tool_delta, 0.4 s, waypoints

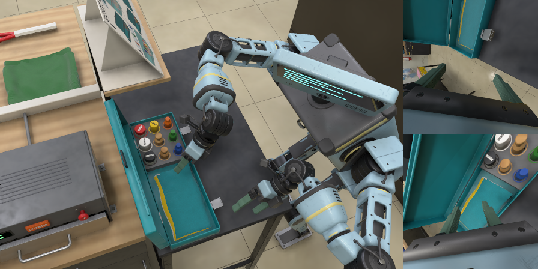R -15 1109 632, -49 85 -18, 34 38 86, 51. L 194 1148 498, -66 70 -27, 66 71 25, 110. Base. Camera 1278, 4 83 56, 100 -5 0

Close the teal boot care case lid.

R533482491510512472509 L500500500 B500500500
